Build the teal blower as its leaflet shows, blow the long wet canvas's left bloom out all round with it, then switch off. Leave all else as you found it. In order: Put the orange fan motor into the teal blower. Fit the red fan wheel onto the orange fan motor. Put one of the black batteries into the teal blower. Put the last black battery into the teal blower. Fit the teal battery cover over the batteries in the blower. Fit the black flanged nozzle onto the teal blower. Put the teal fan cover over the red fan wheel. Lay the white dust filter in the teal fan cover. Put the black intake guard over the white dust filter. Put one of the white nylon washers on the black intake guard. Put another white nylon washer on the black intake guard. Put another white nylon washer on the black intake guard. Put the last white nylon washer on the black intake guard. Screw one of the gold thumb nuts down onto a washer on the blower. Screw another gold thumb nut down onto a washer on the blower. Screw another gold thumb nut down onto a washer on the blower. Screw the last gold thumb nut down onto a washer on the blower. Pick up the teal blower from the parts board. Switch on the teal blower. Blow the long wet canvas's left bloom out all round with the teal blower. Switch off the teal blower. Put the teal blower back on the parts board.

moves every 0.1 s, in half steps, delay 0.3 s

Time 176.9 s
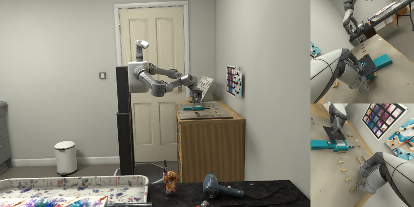C511 R583604809500600500583500555021t516532634i526569636m507569636r489543571e502563730 L592616886494599487493512599009t517467622i518432624m507451567r489454560e547558993

L502508499
hold
L497500503
hold
hold
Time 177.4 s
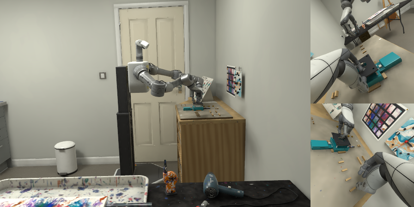C511 R583604809500600500583500555021t516532634i526569636m507569636r489543571e502563730 L598619879492599488503512599009t517467622i518432624m507451567r489454560e555560980

hold
L497498503
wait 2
L499498503
hold
L498498501497500499500
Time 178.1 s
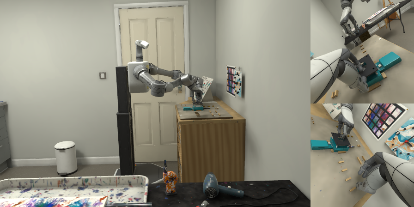C511 R583604809500600500583500555021t516532634i526569636m507569636r489543571e502563730 L598619880492599488503512599009t517467622i518432624m507451567r489454560e555560981

L496502501494500496500
L497506503492498494500
L497510503494498496500
L496510501
L496510501
L498508501
L498506501
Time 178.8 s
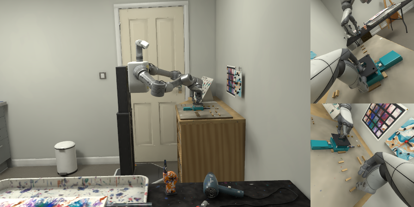C511 R583604809500600500583500555021t516532634i526569636m507569636r489543571e502563730 L598620880495599484502516599009t517467622i518432624m507451567r489454560e553562983

hold
hold
hold
L499506503
L499512503
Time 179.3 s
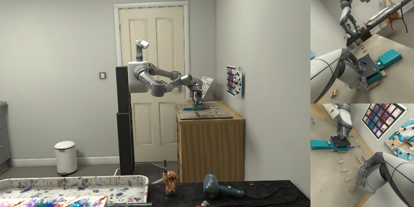C511 R583604809500600500583500555021t516532634i526569636m507569636r489543571e502563730 L598623879495599484502516599009t517467622i518432624m507451567r489454560e553564982

L499516503
L499520503
L499520504500500500500
hold
hold
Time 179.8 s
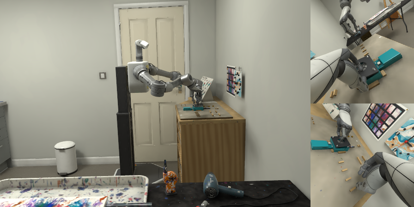C511 R583604809500600500583500555021t516532634i526569636m507569636r489543571e502563730 L598624879496599483502517599009t517467622i518432624m507451567r489454560e552565982

L499510504
L499504504
L499500504
L499494504
L501490504
L501486504
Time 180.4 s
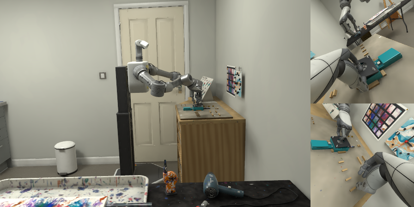C511 R583604809500600500583500555021t516532634i526569636m507569636r489543571e502563730 L598624879496598483502517598009t517467622i518432623m507451567r489454560e552565982

hold
hold
hold
L501498504498500507500
L503498503494500515500
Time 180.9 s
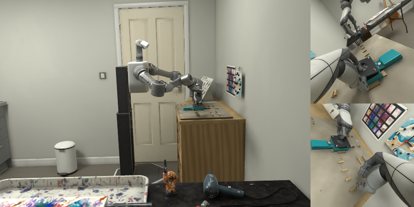C511 R583604809500600500583500555021t516532634i526569636m507569636r489543571e502563730 L598622880496599483502517599008t517466622i518432624m507451567r489454560e552564982

L503498503493498517500
L501498504495498516500
L501498504494500515500t500495499
L501498504494500515500
L501498504497498510500
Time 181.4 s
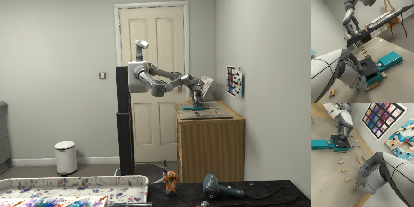C511 R583604809500600500583500555021t516532634i526569636m507569636r489543571e502563730 L599622880487597481500520598008t517465622i518432624m507451567r489454560e553566981

hold
Lt500496499i502509495
hold
L499498503t500496499
L499504503t499497500
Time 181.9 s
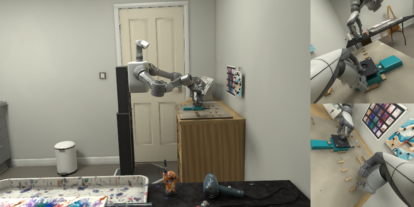C511 R583604809500600500583500555021t516532634i526569636m507569636r489543571e502563730 L599622880478595477498523597007t517465622i518432625m507451567r489454560e553567979

L499508503
L499510503
L497510503t499496499
L497510503
L499510503
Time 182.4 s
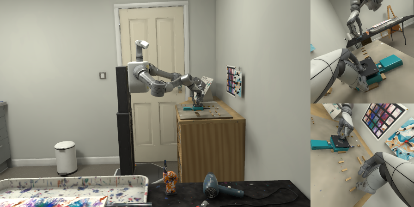C511 R583604809500600500583500555021t516532634i526569636m507569636r489543571e502563730 L599623880478595477498523597008t517465622i518432624m507451567r489454560e553568978

L499506503
hold
hold
Lt500498499i501504498
Lt500500501i500500501
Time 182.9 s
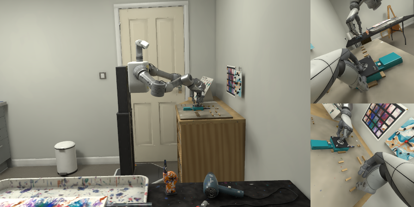C511 R583604809500600500583500555021t516532634i526569636m507569636r489543571e502563730 L599626880478595477497523597008t517466622i518432624m507451567r489454560e553570978

Lt500501500i500499500
hold
Lt500502500i500499499
Lt500503500i500499499
Li500498500
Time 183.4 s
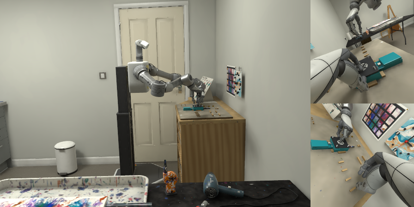C511 R583604809500600500583500555021t516532634i526569636m507569636r489543571e502563730 L599626880478595477497523597009t517466622i518431624m507451567r489454560e553570978

Lt500503501m500500501r500501501
L496490501m500501506r500502505e505492496
L496476501i499500500m500502508r500501507e506484500
L498468501m500502508r500500507e506484500
L498468501m500500506r500501506e506486500
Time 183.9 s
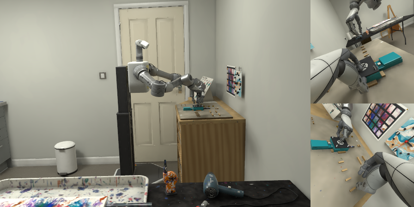C511 R583604809500600500583500555021t516532634i526569636m507569636r489543571e502563730 L599626880478595477497523597013t516469622i519429624m507451568r489454560e553570978

L498474501m500500505r500501504
Lr500501503
hold
L497498503
hold
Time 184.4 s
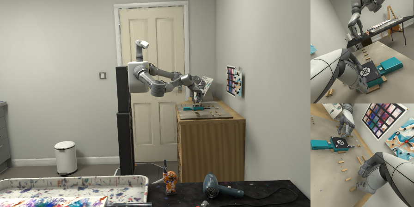C511 R583604809500600500583500555021t516532634i526569636m507569636r489543571e502563730 L599619880478595477497523597012t516469622i518429624m507453579r489456570e554565979

L501490502t500499500i500501500
L505474502t501496499i501504499m500500499r500500499
L528470507503492497500t500498500i500502500m499500500r500501500
L561484513508482493500t500498499i500502499r500501500
L588496517512474492500t500501500i500500501m500500501r500500501
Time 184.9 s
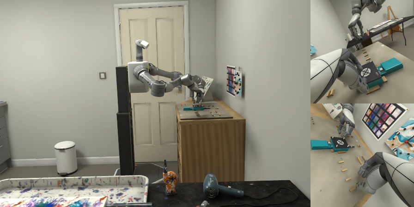C511 R583604809500600500583500555021t516532634i526569636m507569636r489543571e502563730 L599618880478595477497523597012t516469622i518429624m507453580r489456571e554565979

L605498517513468489500e526472466
L612498519514466487500
L613496521516466486500
L608498520516468486500i500500499
L605498517514468487500
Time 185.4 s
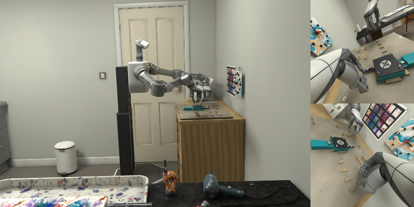C511 R583604809500600500583500555021t516532634i526569636m507569636r489543571e502563730 L621615884488598482478515596009t517467622i518431624m507453580r489457572e558559975

L584508516513474487500
L552524510509484490500e512500456
L525536506504492494500
L508542504
L499534503
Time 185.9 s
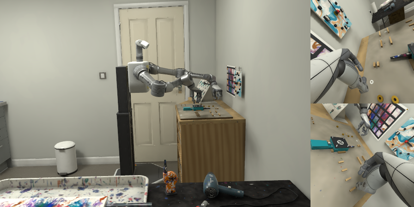C511 R583604809500600500583500555021t516532634i526569636m507569636r489543571e502563730 L648617889501600494454506589009t517468622i518431623m507453580r489457572e564555962

L496516501
hold
hold
hold
L497498503
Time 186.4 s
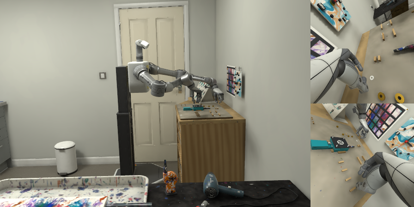C511 R583604809500600500583500555021t516532634i526569636m507569636r489543571e502563730 L651625889502600495453506588009t517468622i518431623m507453580r489457572e565558957

hold
L495498504
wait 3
L493512498
L488528496
L488530496
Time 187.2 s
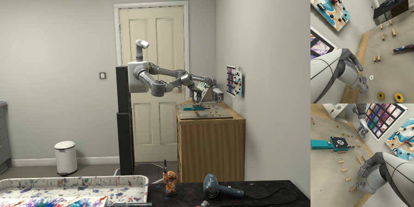C511 R583604809500600500583500555021t516532634i526569636m507569636r489543571e502563730 L650625889502600495453506588009t517468622i518431623m507453580r489457572e565558958

L489526498
L493520498
L496518499
L496516501500498500500
L496514501
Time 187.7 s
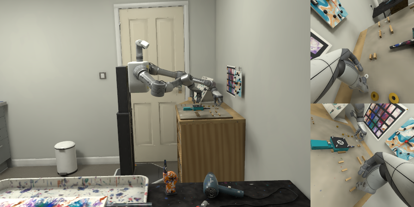C511 R583604809500600500583500555021t516532634i526569636m507569636r489543571e502563730 L649632888502600495453506588009t517468622i518431623m507453580r489457572e564563957

L496506501
hold
Lt500500501
hold
Lt500500501
Lt500498500i500503500
Lt501495500i500504500
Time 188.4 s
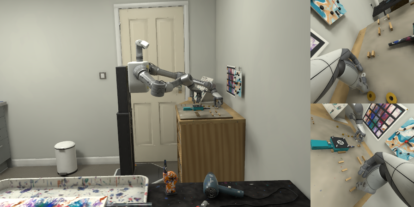C511 R583604809500600500583500555021t516532634i526569636m507569636r489543571e502563730 L649635888502600495452505587009t517467622i518431623m507453580r489457572e563564956

Li500504500
Lt501496500i501505500
Lt501496500
Lt501496500i501505500
L497500503t501496500i500504500
Lt500501500i499500500
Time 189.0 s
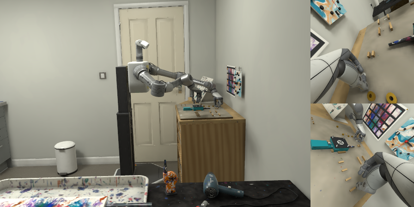C511 R583604809500600500583500555021t516532634i526569636m507569636r489543571e502563730 L649635888502600495452505587002t518462622i519436624m507453580r489457572e563564956

Lt500497499i500503499m500500499r500500499
Lt500496498i501504498m500500496r500500497
Lt500495498i501505498
Lm500500496r500500497
Lt500495499m500500497r500500497
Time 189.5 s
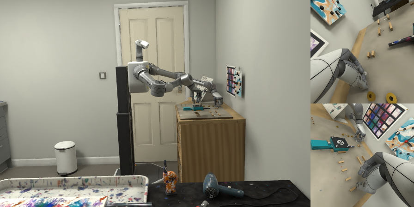C511 R583604809500600500583500555021t516532634i526569636m507569636r489543571e502563730 L649635888502600495452506587000t518460622i519438623m507453580r489457571e563564956

Lm500500497r500500497
Lm500500497r500500497
L497490503
L496470501m500500497r500499497
L496448501t500497499i500503499m500499498
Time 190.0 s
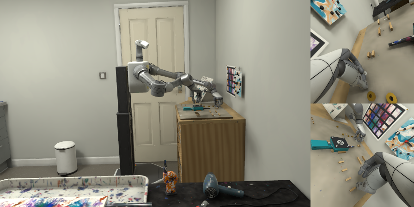C511 R583604809500600500583500555021t516532634i526569636m507569636r489543571e502563730 L649635888502600495452506587000t518460622i519438624m507453574r489457566e563564956

L492434503m500499500r500499499
L483434499r500499501
L469446496m500500502
L445464493
L415482487e483486555
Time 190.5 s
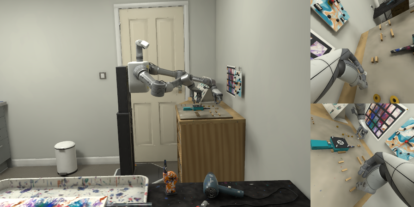C511 R583604809500600500583500555021t516532634i526569636m507569636r489543571e502563730 L648624888503600495452506587000t518460622i519438624m507452571r489455563e564560960

L390492482t501496498i501504498r500500501
L382498481i501505498
L386500482m500500499r500500499
L395502483t501495499i501506498
L419508485m500500498r500500498
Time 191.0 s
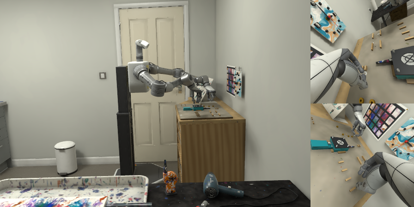C511 R583604809500600500583500555021t516532634i526569636m507569636r489543571e502563730 L627617884503600495452505587000t518460622i519438624m507452572r489455565e559555974

L453520491i501506497
L480522498r500499499
Li501505497
L498502501t500496498i500503498
Lm500500501r500501501
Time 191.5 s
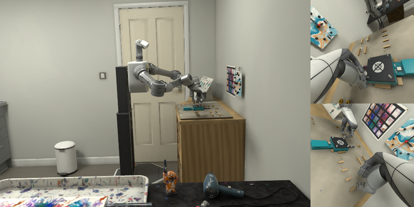C511 R583604809500600500583500555021t516532634i526569636m507569636r489543571e502563730 L607620880503600495452506587000t518460623i519439624m507452571r489455563e553561983

Lm500500502r500501502
hold
hold
L500498500
hold
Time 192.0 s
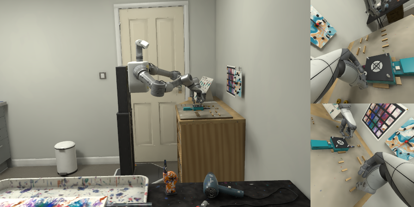C511 R583604809500600500583500555021t516532634i526569636m507569636r489543571e502563730 L606621880502600495452505587000t518460622i519438624m507453572r489455564e553562983

hold
hold
L499498504
L500500506
L503500508
hold
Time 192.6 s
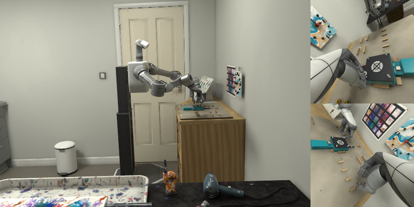C511 R583604809500600500583500555021t516532634i526569636m507569636r489543571e502563730 L607621880502600495452505587000t518460622i519438624m507453572r489455564e553562982

L499498504
L499498503
hold
hold
L498502501
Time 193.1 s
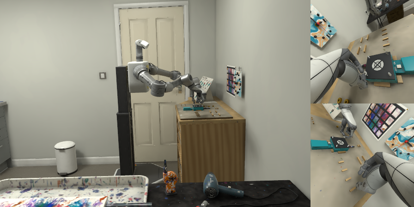C511 R583604809500600500583500555021t516532634i526569636m507569636r489543571e502563730 L608622881502600495452505587000t518460622i519438624m507453572r489455564e553562983

L499506503
hold
L496500501
hold
hold
L498504501
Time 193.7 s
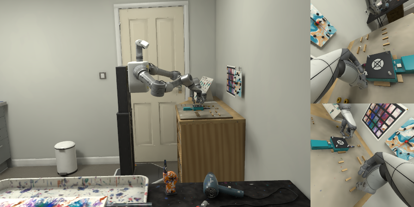C511 R583604809500600500583500555021t516532634i526569636m507569636r489543571e502563730 L608623881502600495452505587000t518460622i519438624m507453572r489455564e553562983

L498508501500502500500
L498508501
L498508501t500498499i501504498m500500501r500501501
hold
L497500503
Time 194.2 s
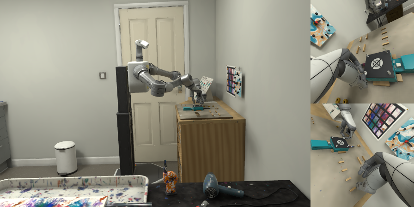C511 R583604809500600500583500555021t516532634i526569636m507569636r489543571e502563730 L608624881502600495453505588000t518460622i519438624m507453572r489455564e553563982

hold
hold
Li500503499
Lt500499500i500501500
Lt500501500i500499500
